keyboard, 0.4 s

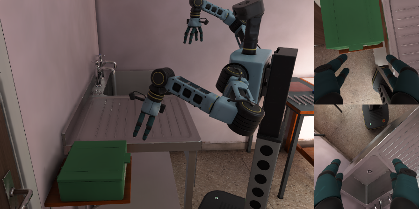R 225 273 1623, -1 100 0, -64 -1 -77, 112, tips 19 -66 131, 19 66 131, -19 66 131, -19 -66 131. L -52 483 881, -34 94 3, 10 0 99, 86, tips 18 51 131, 19 -51 131, -19 -50 131, -19 50 131. Base. Camera 683, 0 40 92, 100 -1 0

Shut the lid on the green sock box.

esc
